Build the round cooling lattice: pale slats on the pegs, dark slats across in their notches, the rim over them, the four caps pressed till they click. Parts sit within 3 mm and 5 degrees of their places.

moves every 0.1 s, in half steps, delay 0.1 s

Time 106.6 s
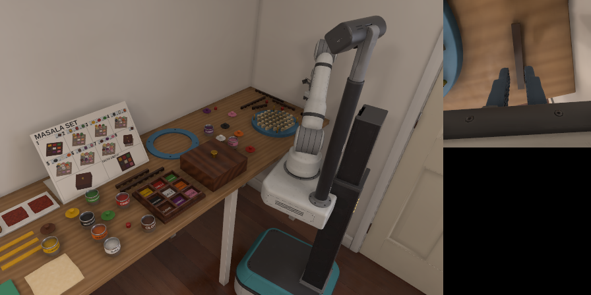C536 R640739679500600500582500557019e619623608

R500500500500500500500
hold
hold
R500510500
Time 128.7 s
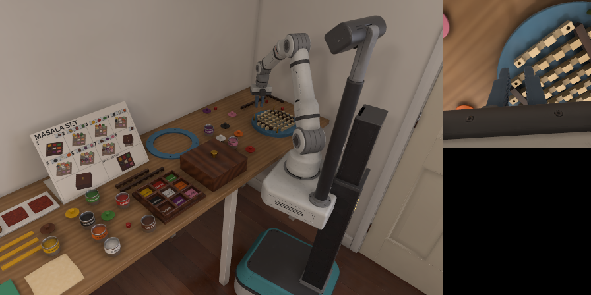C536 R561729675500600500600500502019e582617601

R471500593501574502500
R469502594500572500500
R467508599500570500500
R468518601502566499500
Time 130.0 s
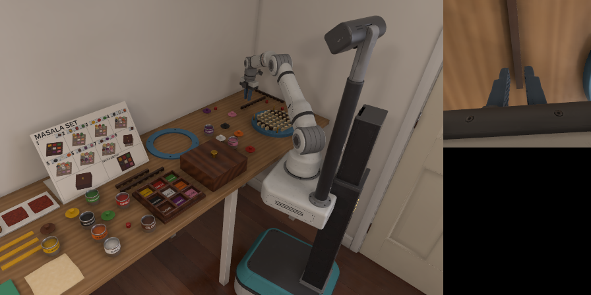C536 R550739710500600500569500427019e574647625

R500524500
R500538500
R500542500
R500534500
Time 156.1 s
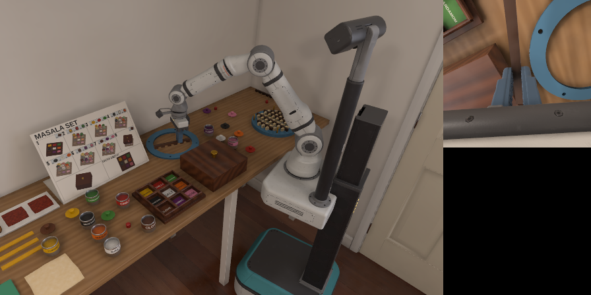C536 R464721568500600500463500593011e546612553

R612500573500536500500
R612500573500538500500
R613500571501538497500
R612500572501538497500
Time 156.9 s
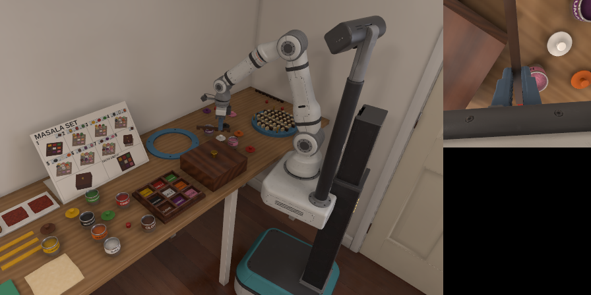C536 R512721598499600499517501598011e574600559

R611500574501538497500
R612500573501536497500
R612500573502534499500
R611500574502534499500
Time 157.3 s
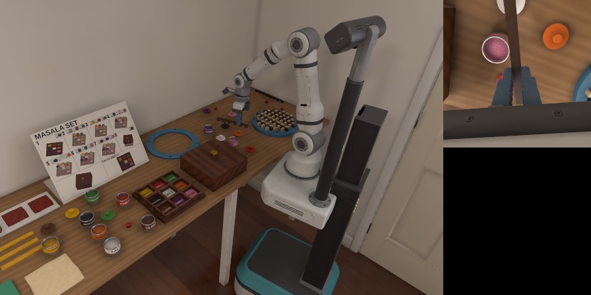C536 R535720613499600499542501591011e583599561

R611500574501532497500
R611500576501530497500
R611502576501528497500
R609512575501526497500
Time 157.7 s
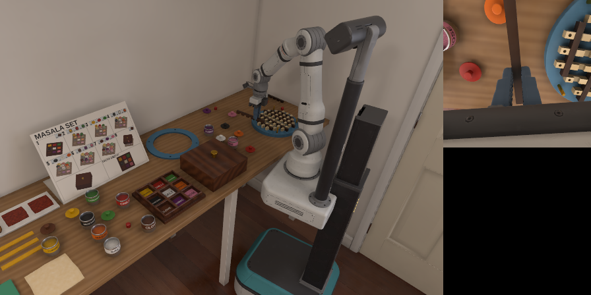C536 R559721628499600500562501578011e589599566

R603524571501522497500
R585538559502518499500
R562548543502512499500
R533544525501506497500
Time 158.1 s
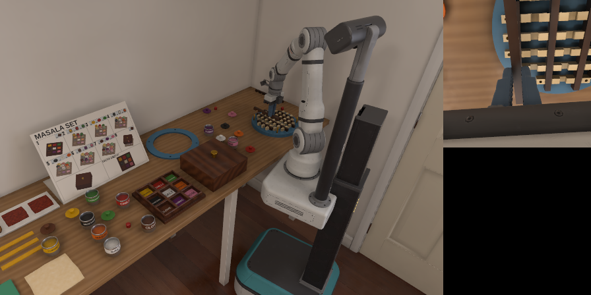C536 R579727641499600500573501568011e592602577

R512534512
R502518504500502500500
hold
hold
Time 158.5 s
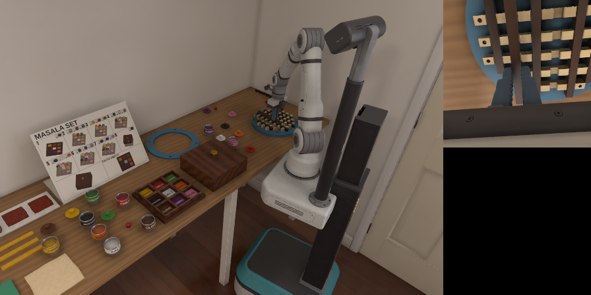C536 R581733643500600500575500566011e592604581

hold
R499510503500498500500
R499520503
R498528501
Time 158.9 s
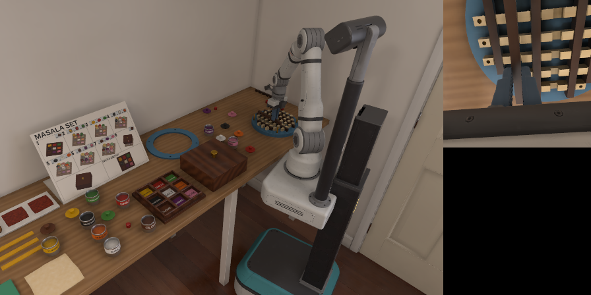C536 R581734643500600500574500567011e592605583

R498528501
R500524500
R501520502
R501516502
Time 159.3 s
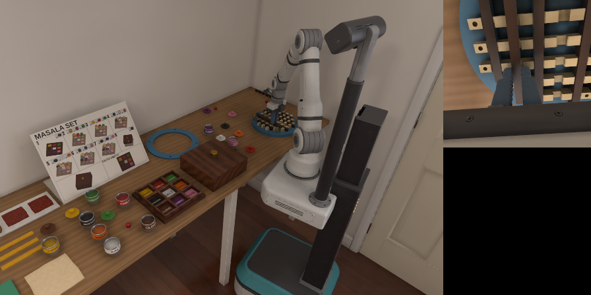C536 R581739643500600500574500567011e591607587

R500512500
R500508500
hold
hold
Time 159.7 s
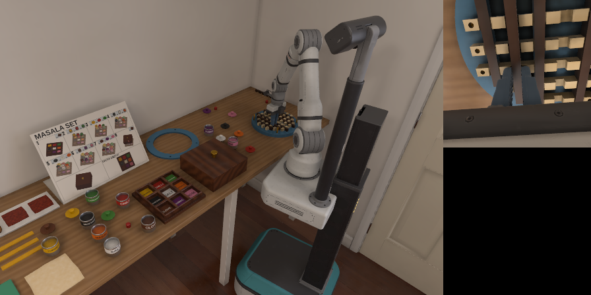C536 R581742643500600500574500567011e591607588

hold
R500500500500500500510
R500500500500500500508
hold
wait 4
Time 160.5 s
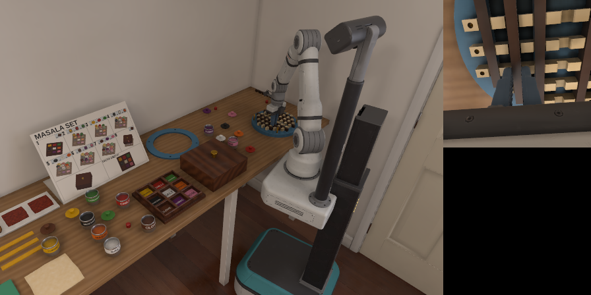C536 R581742643500600500574500567014e591607588

hold
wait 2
R500486500
R502470506
R506452528501500497500
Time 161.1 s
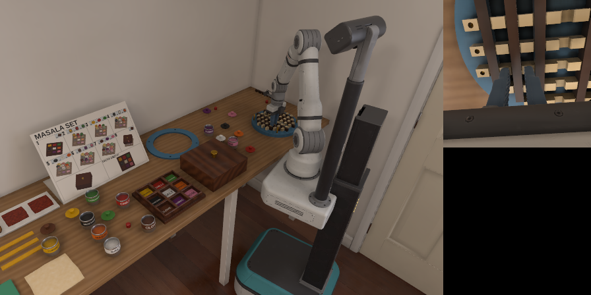C536 R581740644500600500574500567019e591606586

R510446554503498497500
R516456587505498496500
R522472610505498496500
R525488624506498493500
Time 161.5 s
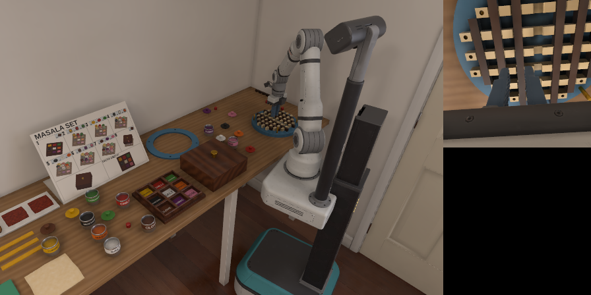C536 R584730657502600502574497568019e593608589

R524496627508498492500
R524498625509496492500
R524498625509496492503
R524500625509498490500
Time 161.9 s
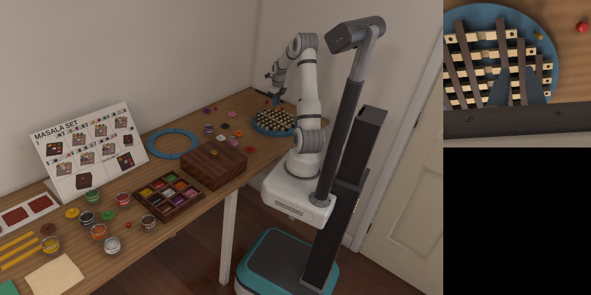C536 R589729683507599507572490569019e593618604

R524500627510498489500
R524500627511496491500
R524502627510496493500
R525510622510496493500
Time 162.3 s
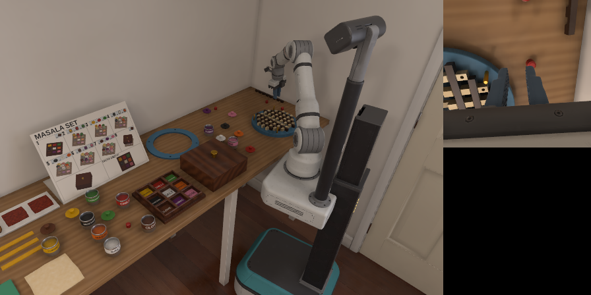C536 R594729709514598513569481569022e593633619

R521520615508498492500
R517530595507498495500
R513538571
R509534540504500498500
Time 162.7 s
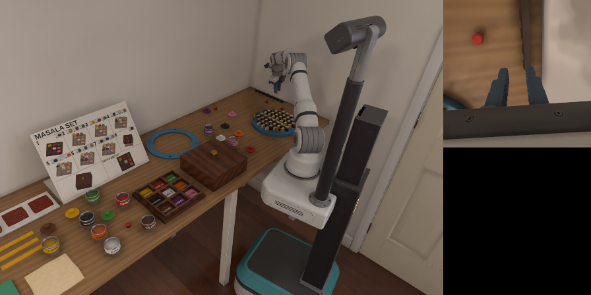C536 R599734731517597517568476570022e594653631

R503526516
R498514505
hold
hold
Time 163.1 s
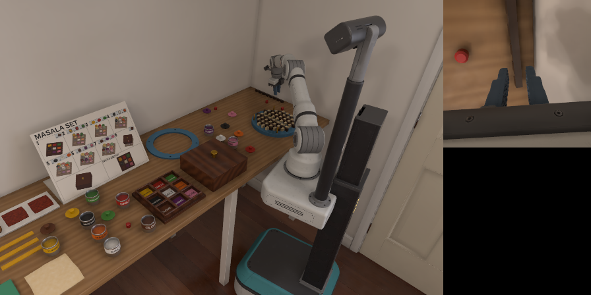C536 R599739734518597518567475569022e594657633

hold
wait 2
R501500497
hold
hold
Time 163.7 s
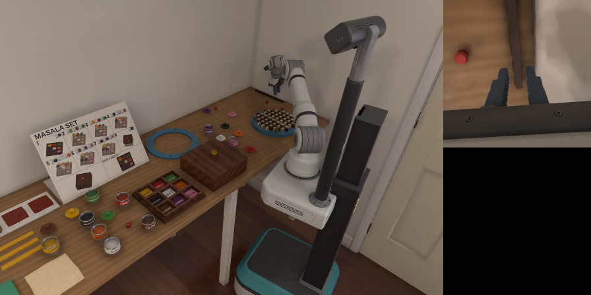C536 R599739734518597518567474569022e594656633

hold
R503510503
R504524505
R507538506
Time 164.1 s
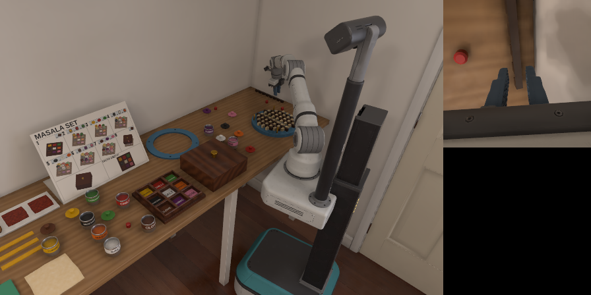C536 R600741734518597518567474569022e594658634

R508544508
R508534508502498499500
R504524505
hold
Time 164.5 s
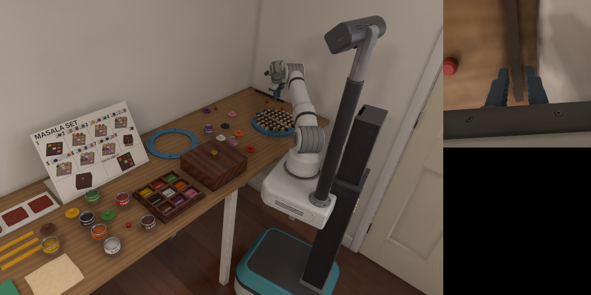C536 R601748736518597519567474570022e595662635

R500504500
hold
R500500500500500500478
hold
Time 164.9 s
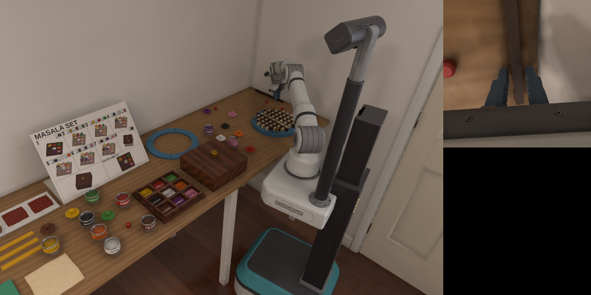C536 R601749736518597519567474570022e595663636

hold
hold
hold
hold
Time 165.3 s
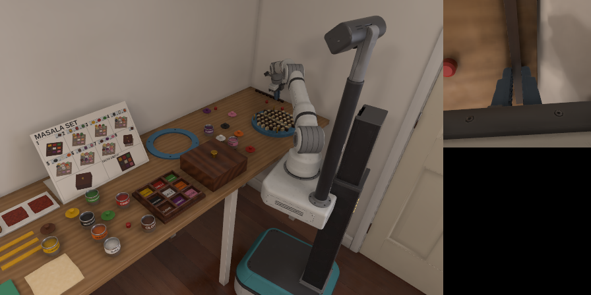C536 R601749736518596519567474570011e595662635

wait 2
R500488500
R500468500
R500434500
R500410491
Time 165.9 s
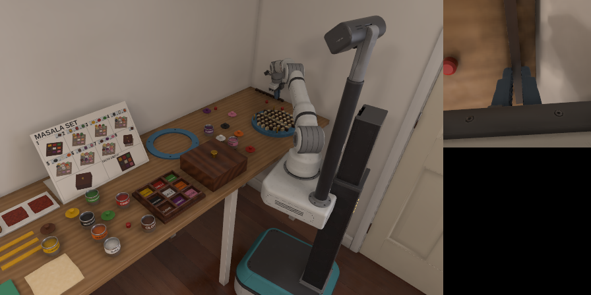C536 R601744736518597519567474570011e595659634

R498410455498502501500
R497428417495502504500
R496454386494502507500
R497480373492504508500
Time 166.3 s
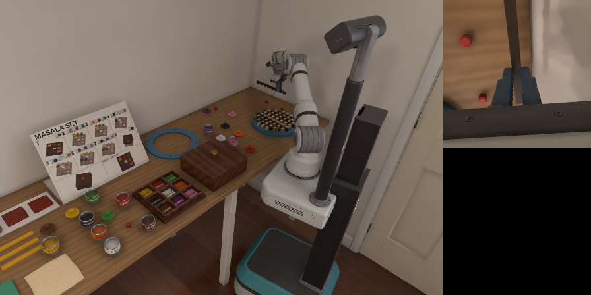C536 R600728724516597518568476569011e595638623

R497496366489504509500
R496500365489504509500
R497502366489504509500
R495502367489504509500
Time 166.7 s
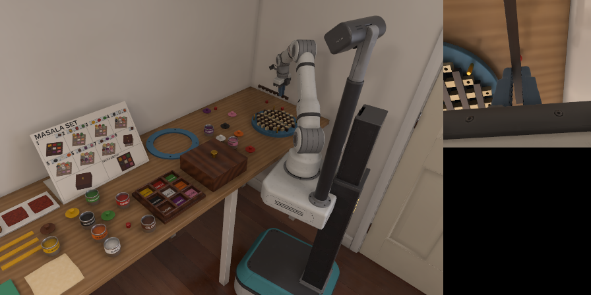C536 R600726697511599512571484569011e597620606

R495502367487504510500
R495502367489504509500
R496506369491504508500
R497510373491502508500
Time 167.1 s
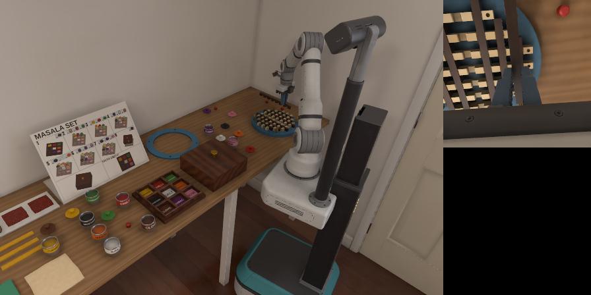C536 R598726670505600505573493568011e598609591

R497518392492502508500
R499522418
R497524449496502502500
R498522475
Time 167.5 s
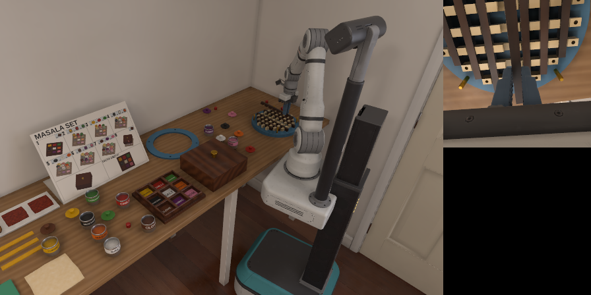C536 R598730649501600501574499567011e599604582

R500514491498500501500
hold
hold
hold
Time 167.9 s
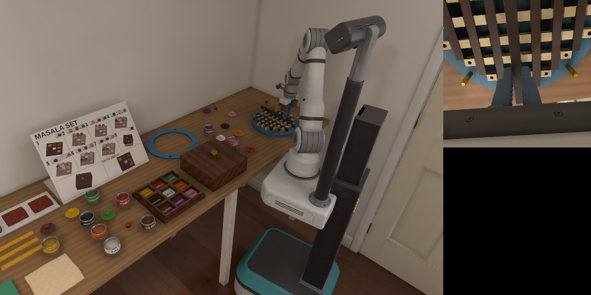C536 R598732647500600500575500567011e599605583

hold
hold
R498510501
R499522503
R499530503
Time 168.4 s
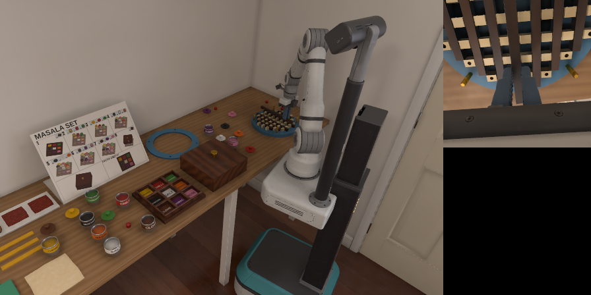C536 R598734648500600500574500567011e599605585

R501532502
R500526500
R500520500
R500516500
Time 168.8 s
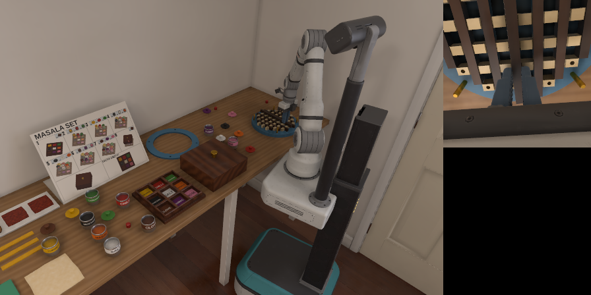C536 R598740648500600500575500567011e598608589

R500514500
hold
hold
hold
R500500500500500500510
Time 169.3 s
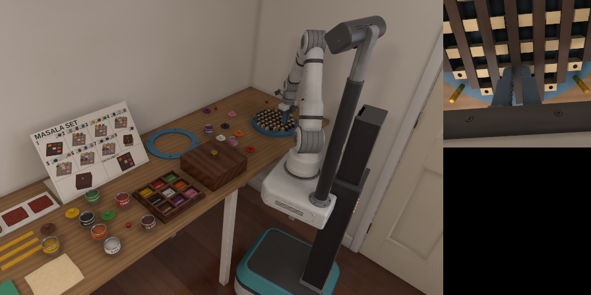C536 R598742648500600500574500567011e598608590

R500500500500500500508
hold
hold
hold
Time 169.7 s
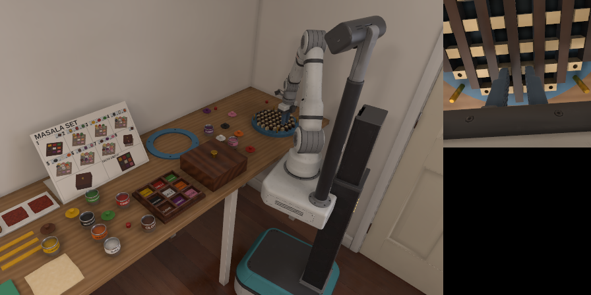C536 R598742648500600500574500567019e598608590

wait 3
R500486500
R495468498
R468450488500502500500
R436442478500506500504
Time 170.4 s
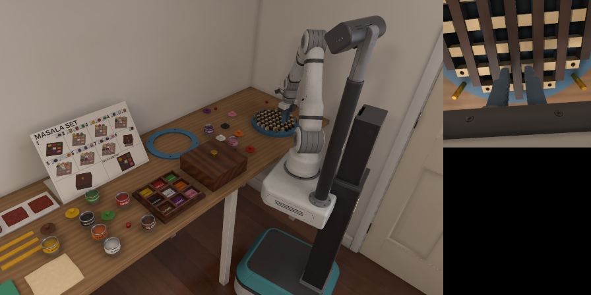C536 R597738647500600500575500567019e597606586

R403456468500508500500
R383476461500512500507
R376492460500514500500
R373498459499516503503
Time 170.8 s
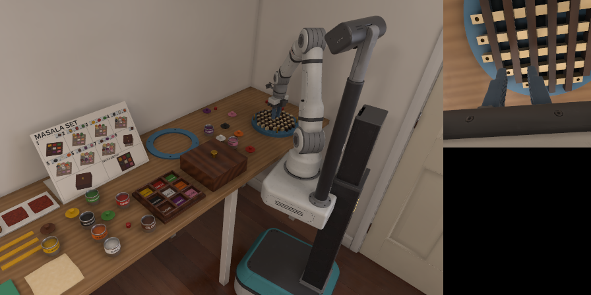C536 R576730641501600501579499561026e589603577

R373500459499516503500
R373500459499518503503
R371500458498518501500
R371500458498518501503
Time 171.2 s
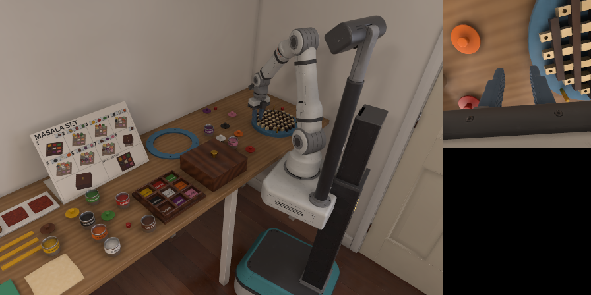C536 R549729632501600501586499551032e579603574

R371502460499520503500
R371500460499520503503
R371500460499520503500
R371500458501518502504
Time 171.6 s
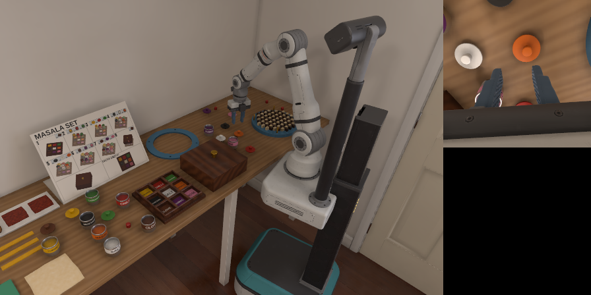C536 R523729624501600500592499539038e567606573

R371502458500518500500
R371502460498516501503
R372508462499514503500
R377516462499512503500
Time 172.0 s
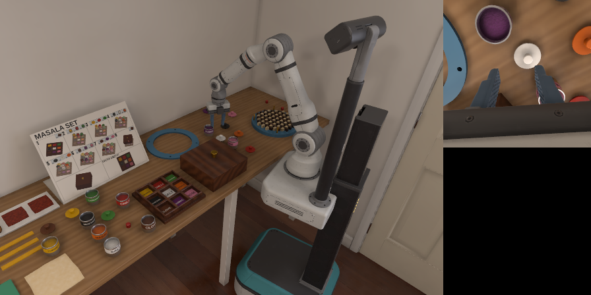C536 R496730615501600500596499527045e553612572

R396530467499510503500
R422540477498508501500
R456538489
R478530494501502502500
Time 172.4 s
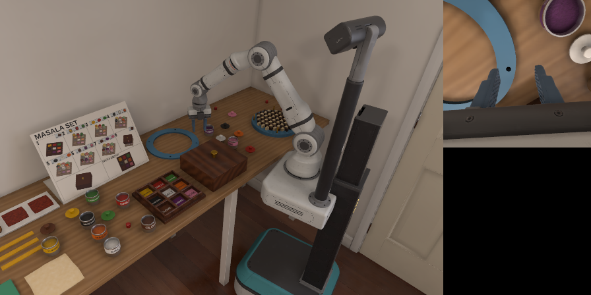C536 R477736609501600500598499521045e541621573

R495516498
hold
hold
hold
